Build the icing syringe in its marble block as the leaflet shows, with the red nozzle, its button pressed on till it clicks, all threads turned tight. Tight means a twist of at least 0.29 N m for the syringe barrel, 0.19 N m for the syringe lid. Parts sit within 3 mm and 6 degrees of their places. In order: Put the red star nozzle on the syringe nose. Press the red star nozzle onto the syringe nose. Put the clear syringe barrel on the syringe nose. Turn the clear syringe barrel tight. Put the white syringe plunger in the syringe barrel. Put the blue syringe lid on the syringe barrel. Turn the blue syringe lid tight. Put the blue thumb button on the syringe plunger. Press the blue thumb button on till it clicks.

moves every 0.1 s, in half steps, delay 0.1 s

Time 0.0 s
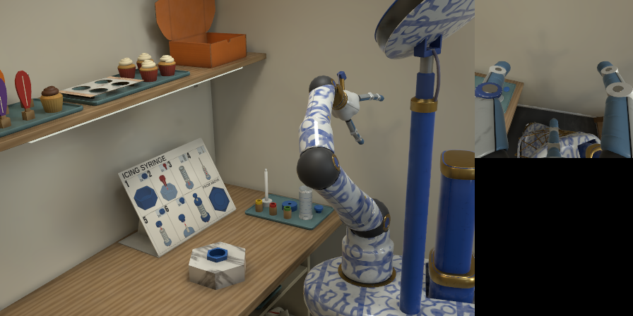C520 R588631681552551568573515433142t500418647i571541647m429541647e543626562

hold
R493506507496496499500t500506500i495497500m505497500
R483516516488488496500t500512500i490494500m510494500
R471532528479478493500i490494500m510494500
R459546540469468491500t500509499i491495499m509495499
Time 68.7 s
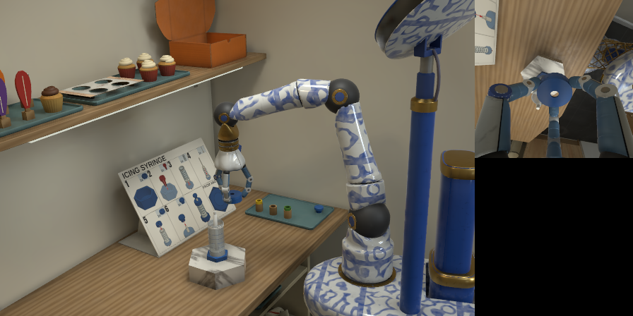C520 R486679647500600501576500435050t500468646i530518646m472516646e565604633

R457490424498468502500
R472502449498478502500
R484512471498488500500
R494510489
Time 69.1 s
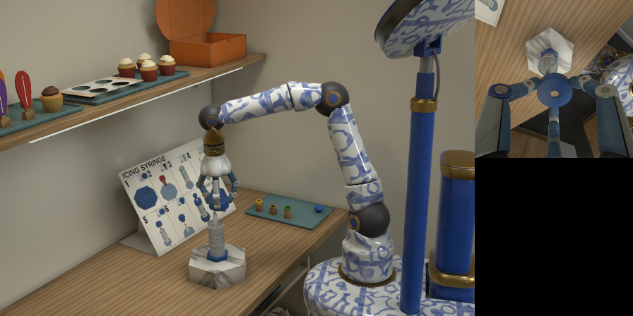C520 R479678633500600500588500452050t500468646i530518646m472516646e559606635

R496506497500498502500
hold
R500500498
hold
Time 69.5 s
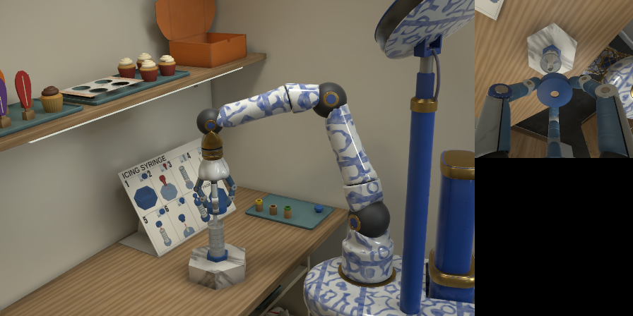C520 R478680632500600500588500453050t500468646i530518646m472516646e559606635

R500500500
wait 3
R495500515
R491500529498500498500
R490502535
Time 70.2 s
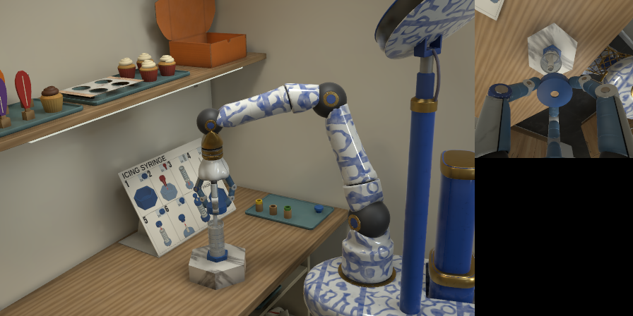C520 R477680634500600500588500453050t500468646i530518646m472516646e558607637

R491506531498500498500
R495514519
R499520506
R500520500
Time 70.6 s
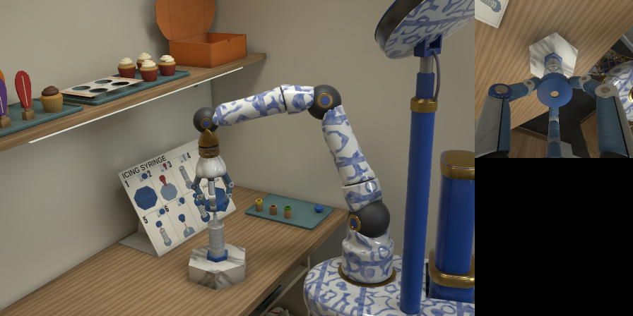C520 R476682639502600499588498453050t500468646i530518646m472516646e556609640

R500520500
R500526500
R500530498
R500530500
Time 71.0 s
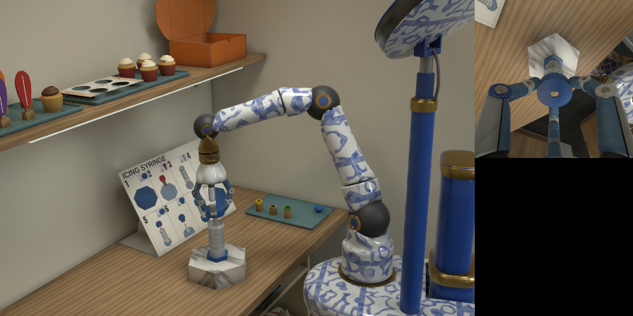C520 R476687639502600499588498453050t500468646i530518646m472517646e555610641

R500528502
R500524500
R500518500500504502500
R502510500500528502500
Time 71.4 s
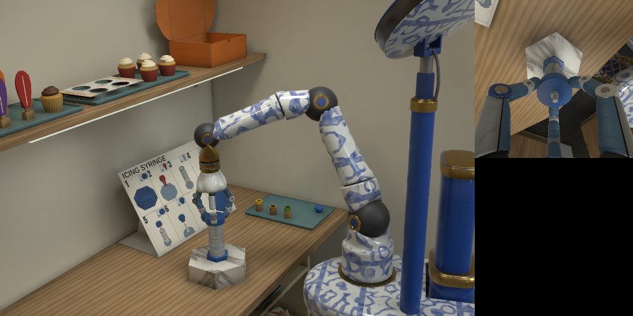C520 R476693639502600499588498453050t500468646i530518646m472517646e554611642

R502502500500556500500
R502502502500582500500
R502502500500600500500
R502502500502610500500
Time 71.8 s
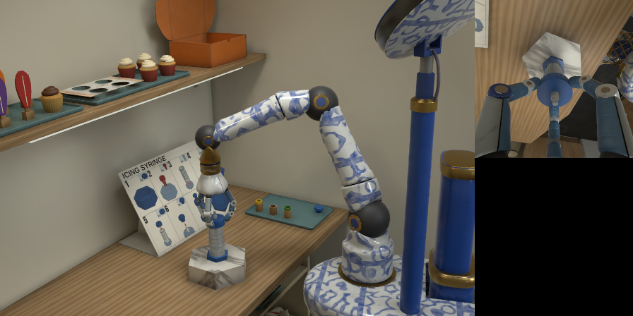C520 R476694639500600498558499418050t500468646i530518646m472517646e554609638

R502502500500612500500
R504502501500612500500
R504502501500610500500
R502502498500610500500
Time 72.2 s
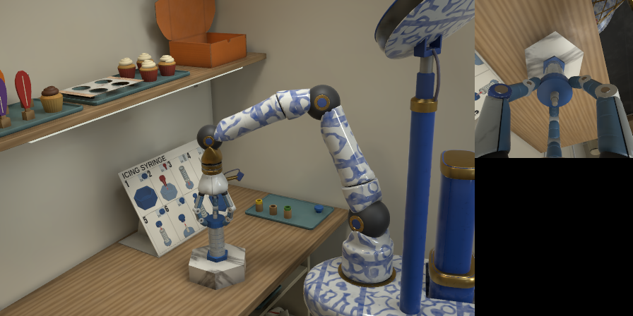C520 R476694639499600499480498402050t500468646i530518646m472517646e555607632

R502502498500612500500
R500502498500610500500
R500502498502612500500t500522491i469484485
R500500498502610500500
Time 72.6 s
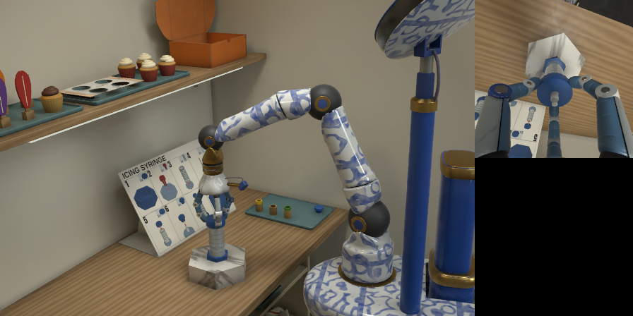C520 R476694639498600500409498458050t500468646i530518646m472517646e554606628

R502500498500610500500
R500502498500608502500
R500500498500608500500
R500500498500608500500
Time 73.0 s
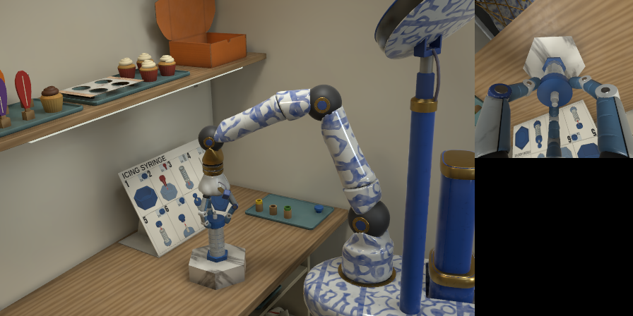C520 R476694639498600501404498528050t500468646i529518646m471517646e554605625

R498502498500608500500
R498500498502610500500
R498500500502612500500
R498500500500610500500
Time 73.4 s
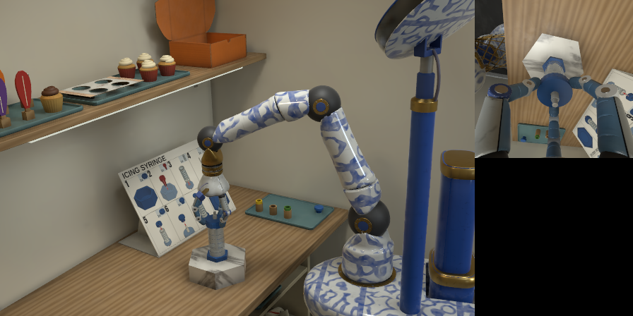C520 R476694638500600502455498589050t500468646i529518646m471517646e552605622

R498500500500610500500e494502499
R498500500500608500500
R500500502500610500500
R500500500502610500500
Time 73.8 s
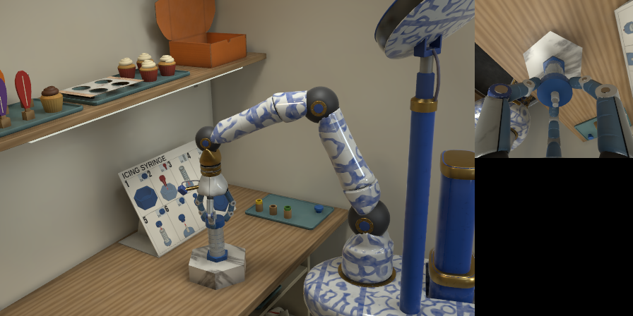C520 R476695638501600501534499594050t500468646i529518646m472517646e551606621

R500500500502606500500i470482485m530484485
R500500502500590500500
R500500502500570500500
R500500500500540500500
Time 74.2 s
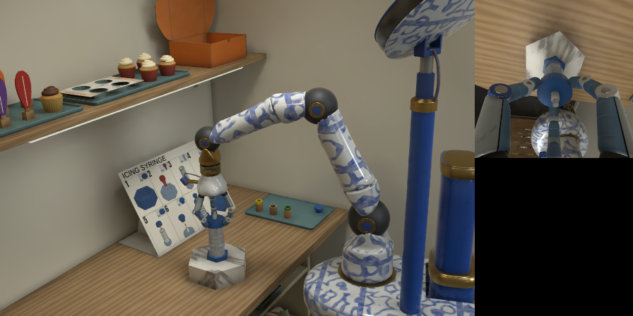C520 R476695639502600500588498548050t500468646i530518646m472517646e550606619

hold
hold
hold
Rt500511496i484491494m516491494
Rt500499500i499500500m501500500
